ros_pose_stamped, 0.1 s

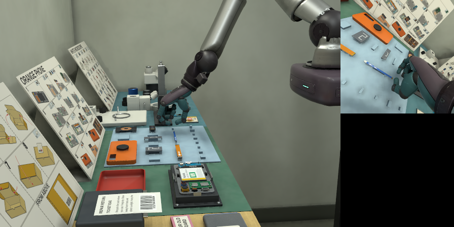R 518 -112 33, 0 0 -100, 100 1 0, 5, tips 18 32 107, 18 61 108, 6 43 75, -10 40 66, -22 39 60. Base. Camera 589 1148 406, -5 -97 -25, -100 6 -2
pose: {position: {x: 0.5177, y: -0.1120, z: 0.0330}, orientation: {x: -0.703, y: -0.711, z: 0.002, w: 0.000}}
gripper: {position: 0.0049}
thumb: {thumb_x: 0.0177, thumb_y: 0.0324, thumb_z: 0.1067}
index: {index_x: 0.0184, index_y: 0.0613, index_z: 0.1080}
middle: {middle_x: 0.0061, middle_y: 0.0433, middle_z: 0.0746}
ring: {ring_x: -0.0099, ring_y: 0.0400, ring_z: 0.0658}
little: {little_x: -0.0217, little_y: 0.0390, little_z: 0.0596}
base: {forward: 0.0000, left: 0.0000, turn_left: 0.000}

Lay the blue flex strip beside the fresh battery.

pose: {position: {x: 0.5177, y: -0.1119, z: 0.0253}, orientation: {x: -0.704, y: -0.710, z: 0.001, w: -0.001}}
gripper: {position: 0.0050}
thumb: {thumb_x: 0.0177, thumb_y: 0.0323, thumb_z: 0.1067}
index: {index_x: 0.0186, index_y: 0.0615, index_z: 0.1079}
middle: {middle_x: 0.0060, middle_y: 0.0433, middle_z: 0.0747}
ring: {ring_x: -0.0099, ring_y: 0.0400, ring_z: 0.0659}
little: {little_x: -0.0215, little_y: 0.0390, little_z: 0.0597}
